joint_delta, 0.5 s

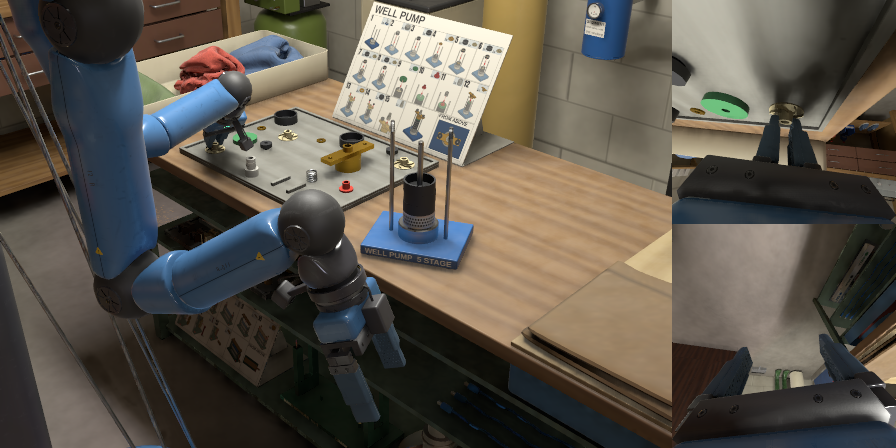R joints 54 -7 133 2 -105 -5, 293 -495 134, 24 -27 -93, 75 66 0, 94. L joints 24 9 89 -39 -81 68, 452 531 35, -2 67 -75, -100 -3 0, 16. Torso joints 686. Base. Camera -105 -1170 794, 40 78 -49, 89 -46 -2

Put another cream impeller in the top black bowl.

R501500500500500500500 L490498545501460480496 B500500500
